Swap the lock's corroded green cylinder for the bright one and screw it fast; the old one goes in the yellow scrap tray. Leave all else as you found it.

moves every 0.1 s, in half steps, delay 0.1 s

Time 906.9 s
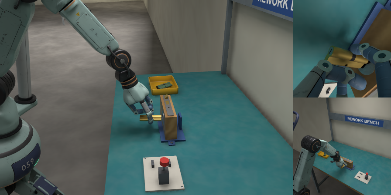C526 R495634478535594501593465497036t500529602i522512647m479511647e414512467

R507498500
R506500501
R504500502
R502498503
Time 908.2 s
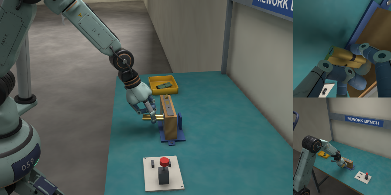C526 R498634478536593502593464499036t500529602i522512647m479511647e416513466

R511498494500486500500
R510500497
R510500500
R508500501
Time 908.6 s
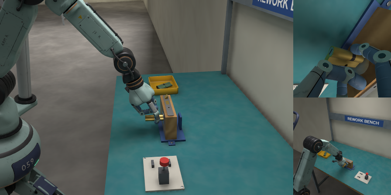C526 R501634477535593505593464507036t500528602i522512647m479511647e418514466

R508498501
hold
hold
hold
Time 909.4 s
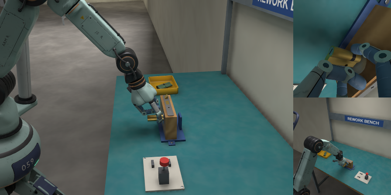C526 R502634477535593505593464507039t500529602i524513647m477513647e418514466

Ri504502500m495503500
Ri502501500
Ri501501500m498502501
hold
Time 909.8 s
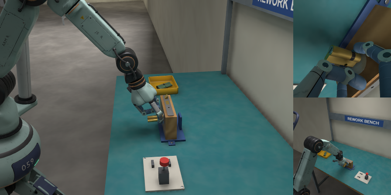C526 R502634477535593505593464507046t500529602i528515647m472515646e418514466

hold
hold
R486500498500500503500
R472498499499500506500
R459496499498500507500i500501500
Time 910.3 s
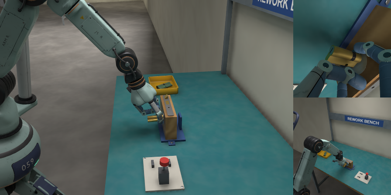C526 R501634477535594505593465507046t500529602i528515647m472516647e418514466

R450498498497502510500
R452496494497502510500
R459498489499502508500
R479498479498500507500
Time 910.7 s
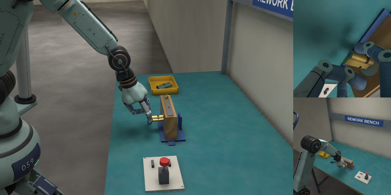C526 R491633476529596503595471506046t500528602i528516647m472516647e413511465

R501500472
R520500480500500503500
R532500493
R538500501
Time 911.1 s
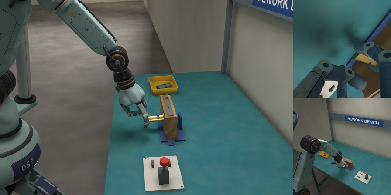C526 R490633471526597502596474506046t500529602i528515647m472516647e412511464

R540500502i499508500
R530502503i499508500
R520500500i499507500
R513500500i500503500
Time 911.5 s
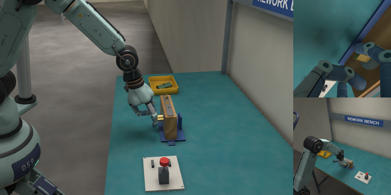C526 R497633472525597502596474506046t500528602i527518646m472516647e417514464

R511500501i501498500
Ri502496501
Ri504496501
Ri504498502
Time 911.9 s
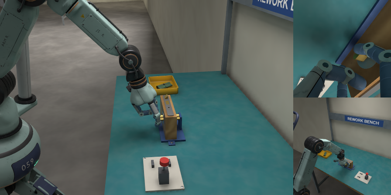C526 R499633472526597502596474507045t500529602i527515646m472516647e418515465

Ri502500501
R497498500t500489519i492499500m506497500
R486492498t500455541i497502499m501500500
R475480497t500449538
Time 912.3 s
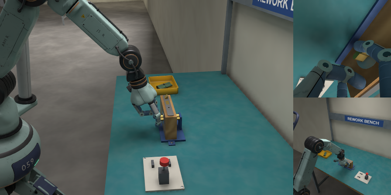C526 R499633472526597502596474506044t500526607i529514648m473516647e418515465

R473458498t500458522
R479436499498498501500t500477507
R486424495497488502500
R493424485496476505500t500495501
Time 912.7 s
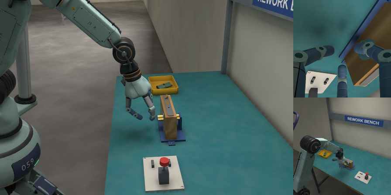C526 R494624471526597502596474507043t500473646i527515647m473516647e410510464

R502436466496468505500
R508452448495466506500
R511472436495464506500
R515488431495464506500
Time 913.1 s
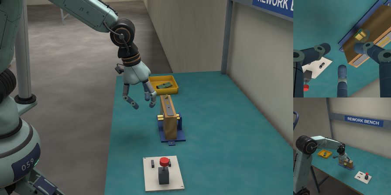C526 R494610465522598504593478529047t500468647i528515647m473516647e404507462

R517494427494464505500
R517494427494464505500
R517496427494464505500
R517496427492464506500
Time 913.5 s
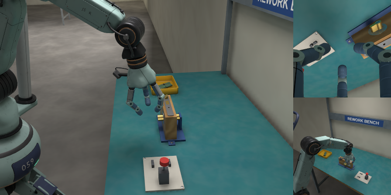C526 R497608449516598506583483554047t500468647i528515647m473516647e409510458

R517494427492464506500
R518494428494464505500
R517496427494464505500
R517496427494464505500
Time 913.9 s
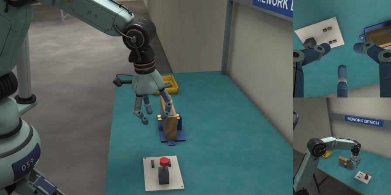C526 R501607433510599505565489575047t500468647i528515647m473516647e416514453

R517494427494464505500
R518496428494464505500
R516508432494464505500
R514520439494466505500
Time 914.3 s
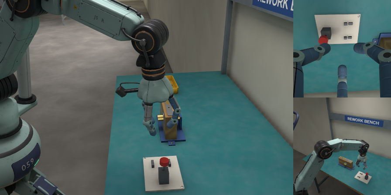C526 R504605417505600504543494590047t500468647i528515647m473516647e423521446

R510532457494470505500
R506540478495476504500
R502538493497484502500
R500530500498492501500
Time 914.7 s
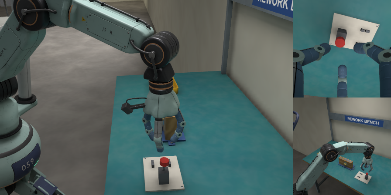C526 R507612407501600501521499598047t500468647i528515647m473516647e429528441

R501516502
hold
R500500500
hold
R500502500
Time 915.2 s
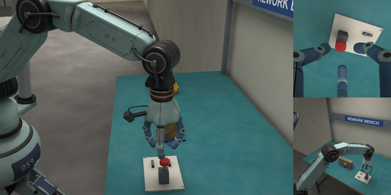C526 R507616407500600500517500598047t500468647i528515647m473516647e430529441

R503514498500500503500
R505528496502500506500
R506538495503500508500
R505540496504500505500
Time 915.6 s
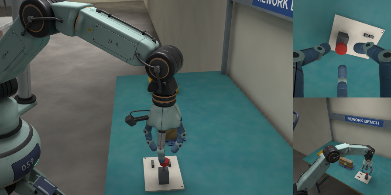C526 R507620406497600501517499598047t500468647i528515647m473516647e432532440

R503534498502500503500
R500522500
R500512500
hold
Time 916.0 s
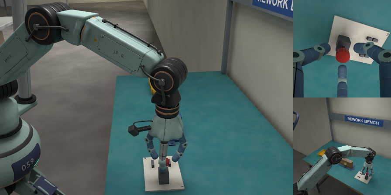C526 R508626406495600503517498598047t500468647i528515647m473516647e435537438

R500500500
hold
Rt500507500i494497500m506496500
Rt500513500i489494500m511493500
Rt500512500i489494500
Rt500504498i495497498m506496497
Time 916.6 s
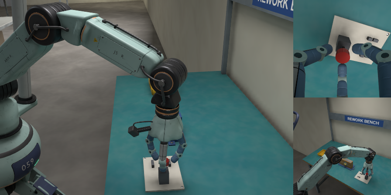C526 R508627406495600503517498598030t500478647i521512647m480512647e435537438

Rt500512494i484491492m516491491
Rt500519491i477487486m524487486
R500498500t500524487i471484480m529484480
R500484500t500524487i470483479m529483479
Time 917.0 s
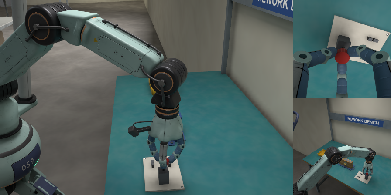C526 R508627406495600503517498598020t500482645i516509645m485509645e435537438

R502468499t500524486i470483478
R503450500500498500500
R503438500500494500500m529483478
R502432499500482500500
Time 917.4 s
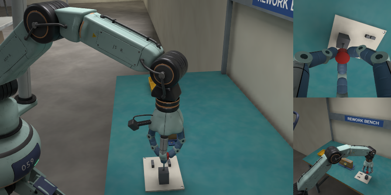C526 R508620406495600502517498599019t500483645i516509645m485509645e434535439

R502434499500472500500
R504434505500466500500
R505434514502464499500
R505442526502464499500
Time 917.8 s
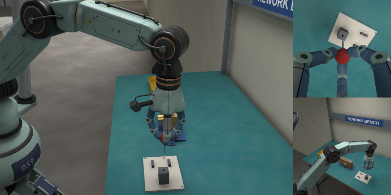C526 R509606406495600502498498600019t500483645i516509645m485509645e432532440

R506452541499464498500
R506466554499464498500
R506480564502466499500
R507492565502466499500
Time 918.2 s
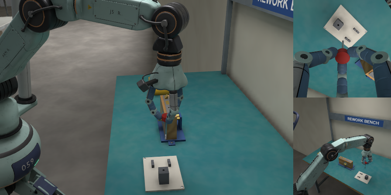C526 R510595414496600500471499596019t500483645i516509645m485509645e431529444

R507496565502464499500
R505498566502464499500
R504498568500466500500
R505498566500466500500
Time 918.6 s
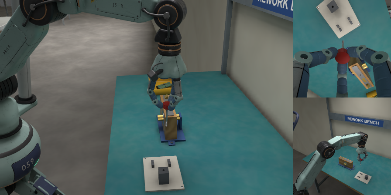C526 R511594429497600500447498585019t500483645i516509645m485509645e429525451

R507500568502464499500
R505498566502464499500
R505498566502466499500
R505498566500466497500
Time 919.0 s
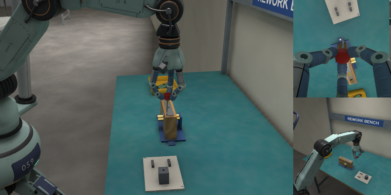C526 R513593444497600500426498567019t500483645i516509645m485509645e428523456

R505500566500464497500
R505498566502464499500
R505498566502466499500
R505498566502466499500
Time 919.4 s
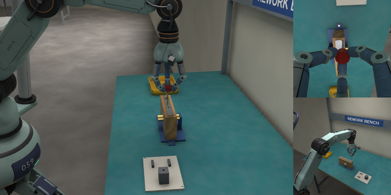C526 R514593458499600499411499545019t500483645i516509645m485509645e428522462

R505500562502468499500
R504504552502472499500
R504508542500476500500
R502514526500484500500
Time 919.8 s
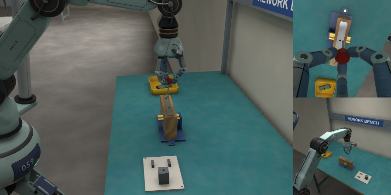C526 R515593472500600500403500522019t500483645i516509645m485509645e429522466

R501518512502492499500
R500512503
hold
R500500500500500500500
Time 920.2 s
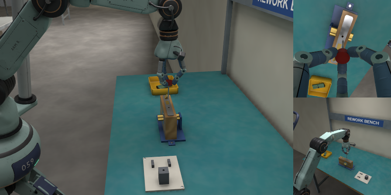C526 R515596475500600500401500514019t500483645i516509645m485509645e429523468

hold
R500502500
R502512499499500498500
R502522499498500497500
R502524499498500497500
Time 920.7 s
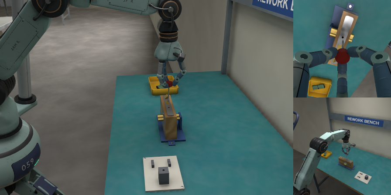C526 R516599475501600499401501514019t500483645i516509645m485509645e429523468

R500522500
R500518500
R500512500
R500510500
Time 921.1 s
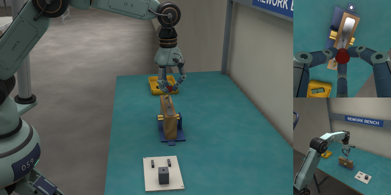C526 R516602475502600499401502514019t500483645i516509645m485509645e429523468

R500508500
hold
hold
hold
R500512500i471482478m529483479
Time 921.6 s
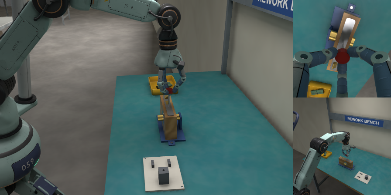C526 R516604475502600499401502514019t500483645i516509645m485509645e430523468

R500526500
R500534500
R500536500
R500530500
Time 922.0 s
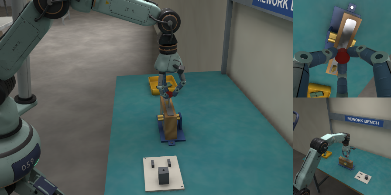C526 R516608475502600499401502514019t500483645i516509645m486509645e430524468

R500520500
R500516500
R500514500
R502508499499500498500
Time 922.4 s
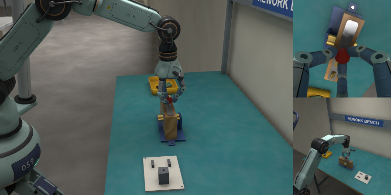C526 R516614475502600499401502514019t500483645i516509645m486509645e432525468

hold
R500498500
hold
hold
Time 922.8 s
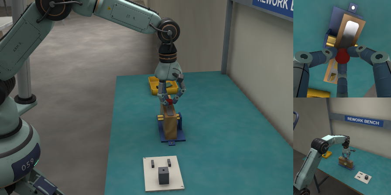C526 R516615475503600499401503514019t500483645i516509645m486509645e432525468

R502504499501500502500
R502510499
R500512497501500504500
R499512498501508504500
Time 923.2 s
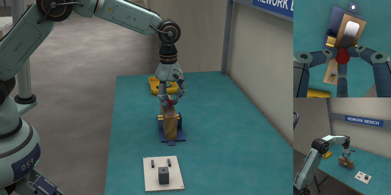C526 R516616475501600499401502514019t500483645i516509645m486509645e432526468

R500508500501546502500
R500504497500586500500
R500504497500606500500
R500504497500612500500
